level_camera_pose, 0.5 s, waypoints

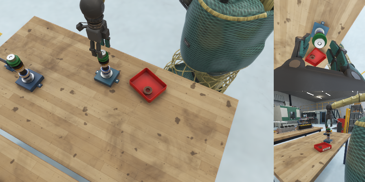R -157 726 628, 0 100 0, 39 0 92, 61. Camera 966, 1 87 49, 100 -1 0
R461681407500600500539500592061

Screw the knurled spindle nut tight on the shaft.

R461662407500600500539500592112
